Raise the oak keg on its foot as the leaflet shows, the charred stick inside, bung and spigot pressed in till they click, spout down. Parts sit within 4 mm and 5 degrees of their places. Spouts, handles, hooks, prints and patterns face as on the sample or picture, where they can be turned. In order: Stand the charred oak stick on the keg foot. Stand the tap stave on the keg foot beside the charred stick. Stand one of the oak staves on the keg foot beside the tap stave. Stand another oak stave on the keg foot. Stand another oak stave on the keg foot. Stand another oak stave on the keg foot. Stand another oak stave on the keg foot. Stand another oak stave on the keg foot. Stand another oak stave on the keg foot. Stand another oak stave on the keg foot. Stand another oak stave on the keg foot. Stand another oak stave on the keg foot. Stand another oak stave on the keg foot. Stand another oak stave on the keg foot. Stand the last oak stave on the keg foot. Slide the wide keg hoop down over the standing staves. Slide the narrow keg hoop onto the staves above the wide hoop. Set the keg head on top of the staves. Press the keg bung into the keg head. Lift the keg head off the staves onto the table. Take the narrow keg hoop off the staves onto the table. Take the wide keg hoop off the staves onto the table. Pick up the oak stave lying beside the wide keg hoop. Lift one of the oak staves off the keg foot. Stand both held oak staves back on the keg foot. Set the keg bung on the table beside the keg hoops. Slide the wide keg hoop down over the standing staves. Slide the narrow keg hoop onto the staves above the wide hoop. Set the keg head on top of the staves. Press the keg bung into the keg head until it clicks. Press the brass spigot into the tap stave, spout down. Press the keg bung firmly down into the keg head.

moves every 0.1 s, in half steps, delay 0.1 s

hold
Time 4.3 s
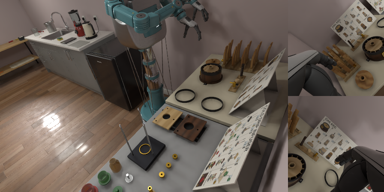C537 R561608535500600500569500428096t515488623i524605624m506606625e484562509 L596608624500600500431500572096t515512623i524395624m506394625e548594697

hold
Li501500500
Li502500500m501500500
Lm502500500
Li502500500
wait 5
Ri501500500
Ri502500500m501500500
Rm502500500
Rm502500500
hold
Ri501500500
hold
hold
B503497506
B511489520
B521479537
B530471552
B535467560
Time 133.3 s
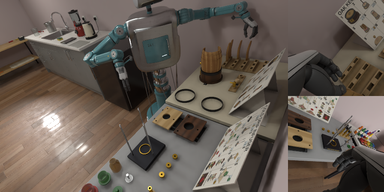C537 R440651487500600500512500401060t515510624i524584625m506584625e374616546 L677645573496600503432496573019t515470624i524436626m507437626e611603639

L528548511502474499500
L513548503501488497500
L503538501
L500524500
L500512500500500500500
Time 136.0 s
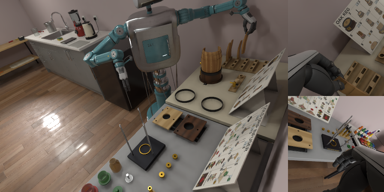C537 R440651487500600500512500401060t515510624i524584625m506584625e374616546 L664633568499600504455496589002t515462624i524445625m506444625e610602641

L386496476499578503500e491514504
L384500477499578503500e493512504
L384500477499576503500e500512496
L384500477499576503500e508504489
L384502477501576502500e514504484
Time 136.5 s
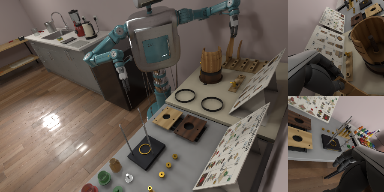C537 R440651487500600500512500401060t515510624i524584625m506584625e374616546 L634631562502600504523496597002t515462624i524445625m506444625e609604641

L393502477501572502500
L406500477499566503500
L426500476499554503500
L446502476501540502500
L467502478501526502500
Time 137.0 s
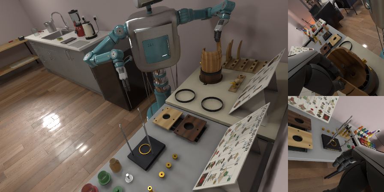C537 R440651487500600500512500401060t515510624i524584625m506584625e374616546 L610631556504600503573495569002t515462624i524445625m506444625e615603634

L483500484501516502500e517498480
L493500490498508501500e508506485
L498500496e502504495
hold
hold
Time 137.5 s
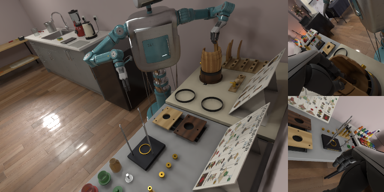C537 R440651487500600500512500401060t515510624i524584625m506584625e374616546 L606632554503600502580496560002t515462624i524445625m506444625e618603631

L504504494499498503500i493529483
L507510488496498506500
L507516488496498506500
L505520491498500505500
L504516494
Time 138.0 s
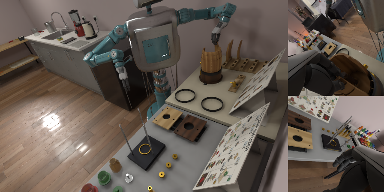C537 R440651487500600500512500401060t515510624i524584625m506584625e374616546 L607634551499600501579500561002t515462624i524445625m506444625e618603631

L501510497500500500500
L499506498501500497500
L497504499502500495500
L497506499
L500510500
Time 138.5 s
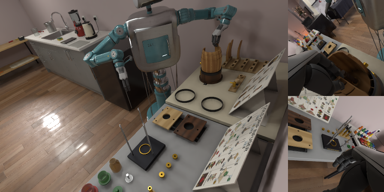C537 R440651487500600500512500401060t515510624i524584625m506584625e374616546 L607637551501600501579498561002t515462624i524445625m506444625e618602630

L501516502
L501518502499500503500
L503516501497500504500
L503512501
L501508502
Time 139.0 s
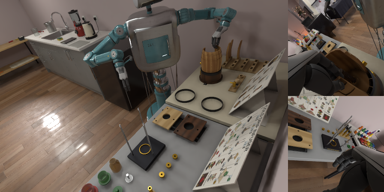C537 R440651487500600500512500401060t515510624i524584625m506584625e374616546 L607641551499600500579500561002t515462624i524445625m506444625e617603631

hold
L500502500
hold
L500502500501500502500t507459475i494523488m498522487
Lt502484494i498508497m499508496
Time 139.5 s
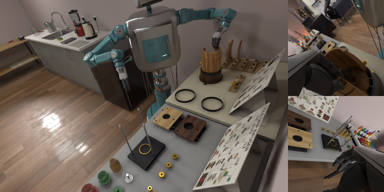C537 R440651487500600500512500401060t515510624i524584625m506584625e374616546 L607641551499600500579501561003t515462624i524445625m506444625e617603632

L500500500t500501500i500499500m500499500
Lt500501500e499508498
Lt500501500i500498500m500498500
Lt500501500i500498500m500498500
Lt500504500i500494500m500495500
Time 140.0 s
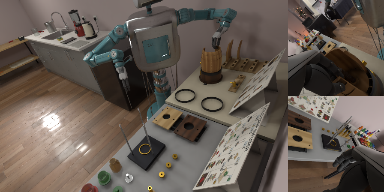C537 R440651487500600500512500401060t515510624i524584625m506584625e374616546 L607641551499600500579501561009t515466624i524442626m506442626e617604631

Lt500507500i500493500m500493500
Lt500505500m500495500
Lt500502500i500498500m500498500
hold
hold
L500496500
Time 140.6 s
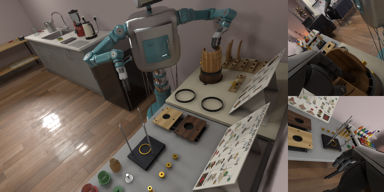C537 R440651487500600500512500401060t515510624i524584625m506584625e374616546 L607641551499600500579501561020t515471624i524436626m506436626e617604631

L500486500
L498474496
L493460486500498500500
L486450471500494500500
L474460448500492500500
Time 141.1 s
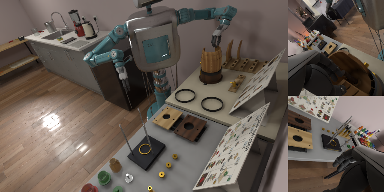C537 R440651487500600500512500401060t515510624i524584625m506584625e374616546 L607634549499600500578501562019t515471624i524436626m506436626e620602628

L464476428500488500500
L457490414500486500500e538478432
L453496409498486501500
L452496408498484501500
L452498408498484501500
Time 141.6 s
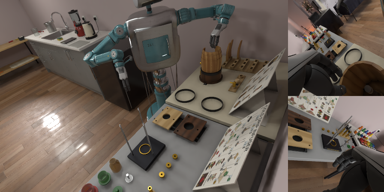C537 R440651487500600500512500401060t515510624i524584625m506584625e374616546 L596629529499600501571500570019t515471624i524436626m506436626e629593609

L453498405498484501500
L453498405498484501500
L453498405497484499500
L454498407497484499500
L457498414498486501500
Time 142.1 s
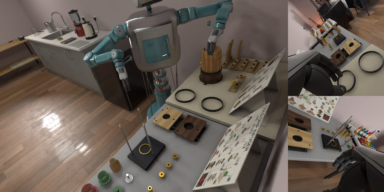C537 R440651487500600500512500401060t515510624i524584625m506584625e374616546 L583629504499600500560501580019t515471624i524436626m506436626e632582583

L462498423500488500500
L472500443500490500500
L482500464497494499500
L495500485
L500500496
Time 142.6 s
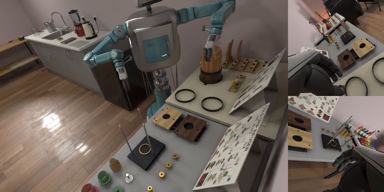C537 R440651486500600500512500401060t515510624i524584625m506584625e374616546 L575628488499600500553501585019t515471624i524436626m506436626e629579568

hold
hold
B500499503
B499497511
B498494522
B497491533
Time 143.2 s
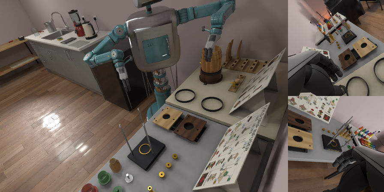C537 R442651485500600500514500401060t515510624i524584625m506584625e374616543 L577628490499600499551501586019t515471624i524436626m506436626e629579573

B496488544
B495486554
B494484562
B494482568
B494480573
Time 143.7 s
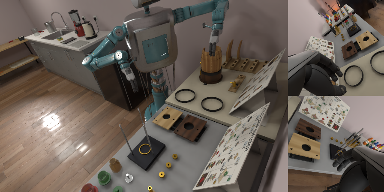C537 R457651479500600500533500406060t515510624i524584625m506584625e380616520 L589628509499600499534501594019t515471624i524436626m506436626e622579603

B494479576
B493479578
B493479577
B494480574
B495481570
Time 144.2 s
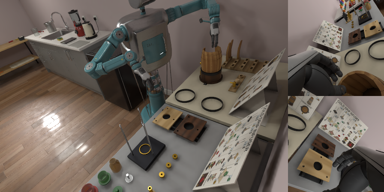C537 R481651474500600500559500419060t515510624i524584625m506584625e395616491 L598628541499600499505501600019t515471624i524436626m506436626e603579641

B495483564
B495485557
B495487548
B496490538
B498493526
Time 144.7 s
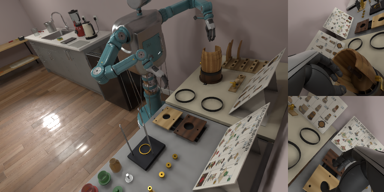C537 R499651475500600500575500434060t515510624i524584625m506584625e411616474 L599628566500600499483501599019t515471624i524436626m506436626e584579663

B499496515
hold
hold
hold
hold
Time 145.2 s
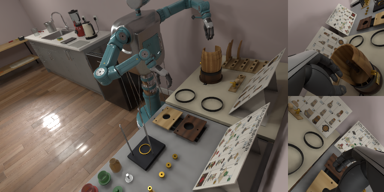C537 R502651475500600500577500437060t515510624i524584625m506584625e413616472 L599628570500600499479501598019t515471624i524436626m506436626e581579665

hold
L516502505500492500500t500499500
L540504514502484499500
L572510524503470501500
L598516532503460501500
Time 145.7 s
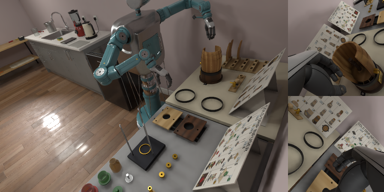C537 R502651475500600500577500437060t515510624i524584625m506584625e413616472 L604629572500600500472500596019t515470624i524436626m506436626e581579666

L612526536503454501500
L614534537503452501500
L612546536505454502500e513502476
L605556535504458500500e515502468
L587560526502466499500
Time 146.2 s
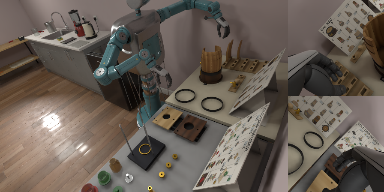C537 R502651475500600500577500437060t515510624i524584625m506584625e413616472 L633638582497600502436496576018t515470624i524436626m506436626e584581661

L564562522502474499500
L538560513502484499500
L518554505500492500500
L504542500
L501526502
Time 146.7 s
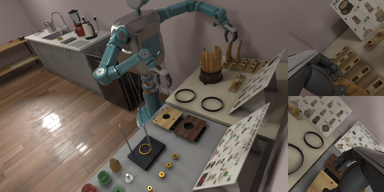C537 R502651475500600500577500437060t515510624i524584625m506584625e413616472 L645653586496600503423495564018t515470624i524436626m506436626e586585655

L500512500
hold
hold
hold
L499500498t500495500i500506500m500506500
L499502498
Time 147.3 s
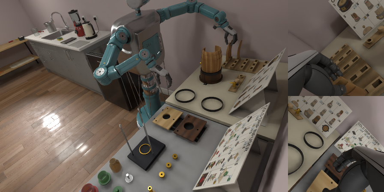C537 R502651475500600500577500437060t515510624i524584625m506584625e413616472 L645656586496600503423495564017t515469624i524437626m506437626e586586655

L499504498i499506500m500506500
Lt500496500i499507500m500506500
Lt500496500i500506500m500506500
Lt500499499i500503499m500501499
L500500500t503477491i498511495m499510494
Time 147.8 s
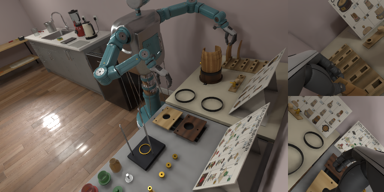C537 R502651475500600500577500437060t515510624i524584625m506584625e413616472 L645656585496600503423495564007t515466625i524445626m507444626e586586655

L500498500t506458475i495520489m498519487
L500488500t509448462i493527484m498526482
L500478500
L500460500t509450464i494528484
L497442499m498526483
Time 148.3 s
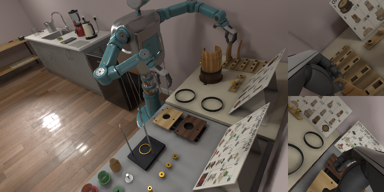C537 R502651475500600500577500437060t515510624i524584625m506584625e413616472 L645651585496600502423496564003t515462623i524445625m506444625e586584656

L488428495500508500500
L475426486500520500500
L454436474502538499500e495476509
L433450464502554499500
L415466455501568502500
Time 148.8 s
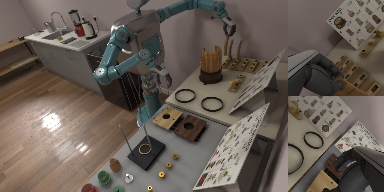C537 R502651475500600500577500437060t515510624i524584625m506584625e413616472 L636635580498600504442496582003t515462623i524445625m506444625e584579659

L405480449501578502500
L401492444501582502500
L402496442498582501500
L410500444498576501500e516500456
L422502447501568502500e515500450
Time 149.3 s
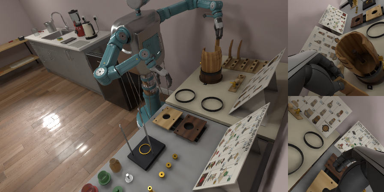C537 R502651475500600500577500437060t515510624i524584625m506584625e413616472 L609632565502600504516495599003t515462623i524445625m506444625e587580653

L438502452501556502500e514502448
L455500460499544503500e512502452
L472500471500528500500e507502465
L486500480500516500500e504498476
L494500492500508500500e501498488
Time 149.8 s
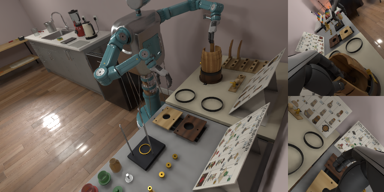C537 R502651475500600500577500437060t515510624i524584625m506584625e413616472 L600631557502600504544495590003t515462623i524445625m506444625e589580642

hold
L500500500
hold
L502500499
L507504496496498502500
L510510493496496504500
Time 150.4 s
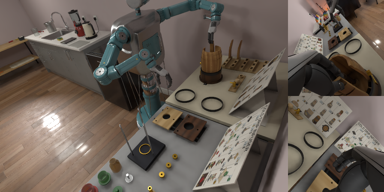C537 R502651475500600500577500437060t515510624i524584625m506584625e413615472 L600632556502600503545496589003t515462623i524445625m506444625e589580642

L512516492496496504500
L509518491496496502500
L504514496
L501510497500500500500
L499506498504500498500
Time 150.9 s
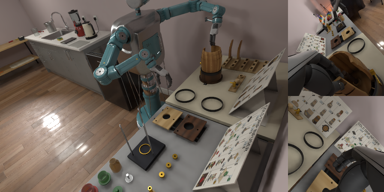C537 R502651475500600500577500437060t515510624i524584625m506584625e413615472 L602636555500600501542499591003t515462623i524445625m506444625e590583641

L499504498505500497500
L500506500
L500510500
L501516502498500501500
L501518502496500502500
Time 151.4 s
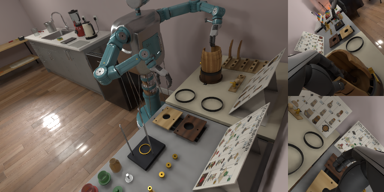C537 R502651475500600500577500437060t515510624i524584625m506584625e413615472 L602638554501600503543497590003t515462623i524446625m506444625e590583640

L501516502496500502500
L501512502
L500508500498500501500
L500504500
hold
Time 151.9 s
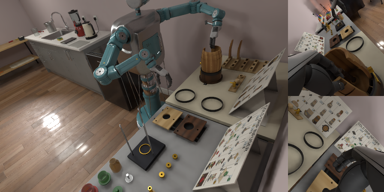C537 R502651475500600500577500437060t515510624i524584625m506584625e413615472 L602641555500600500543500591003t515462623i524446625m506444625e590585641

hold
Lt505471486i496515493m499514492
L500500500t501500500i500501500m500501500
Lt500501500i500499500m500499500
Lt500501500i501499500m499499500
Lt500501499i500498499m499498499
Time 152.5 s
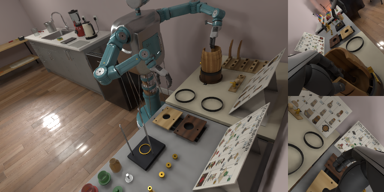C537 R502651475500600500577500437060t515510624i524584625m506584625e413615472 L602641555500600500543500591007t515465624i524443626m507443625e590585641

Lt500501499i500498499m500498499
Lt500505500i500493500m500493500
hold
Lm500497501
Lt500501501i500499500
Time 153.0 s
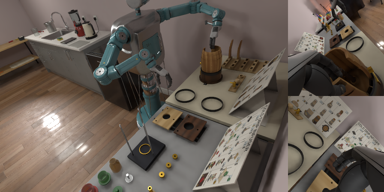C537 R502651475500600500577500437060t515510624i524584625m506584625e413615472 L602641555500600500543500590019t515470624i524436626m506436625e590585641

hold
L500498500
L500492500
L500482500
L506468504500496500500
L518452509500490500500
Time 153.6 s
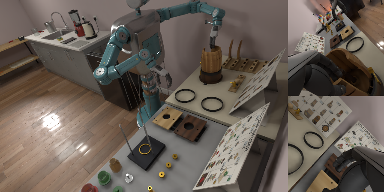C537 R502651475500600500577500437060t515510624i524584625m506584625e413615472 L602638555500600500542500591018t515470624i524437625m506437626e590584641

L544454521500476500500e496474520
L573474535502458499500
L596490546502444499500
L608500551502438499500
L612510554502436499500
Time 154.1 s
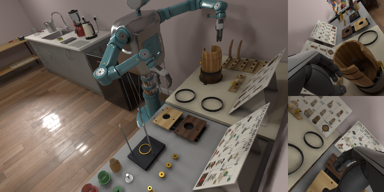C537 R502651475500600500577500437060t515510624i524584625m506584625e413616472 L623631564499600501503499600018t515470625i524437625m506437626e588580648

L611516552502436499500e499498507
L611524552502436499500e501496497
L610532550504436498500
L607540550502438499500
L602546548502442499500
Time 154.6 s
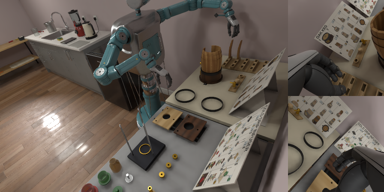C537 R502651475500600500577500437060t515510624i524584625m506584625e413616472 L649636577498600503453497588018t515470625i524437625m506437626e589582646

L589550541502448499500
L569552531502460499500
L546554520502474499500
L525554510502486499500
L510546502
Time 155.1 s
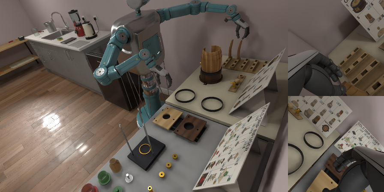C537 R502651475500600500577500437060t515510624i524584625m506584625e413616472 L667650586496600502424496565018t515470624i524437625m506437626e590589635

L502532499
L500518500
hold
hold
hold
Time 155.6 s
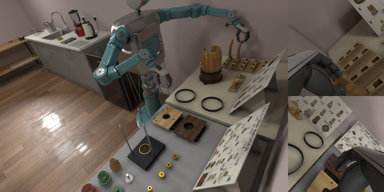C537 R502651475500600500577500437060t515510624i524584625m506584625e413616472 L668656586497600503423496564018t515470625i524437625m506437626e590592634

hold
L499502498t500497500i500503500m500503500
L499504498t500494500i500505500m500506500
Li500505500
L500502500t500495500i500505500m500506500
Lt500495500i500505500m500506500
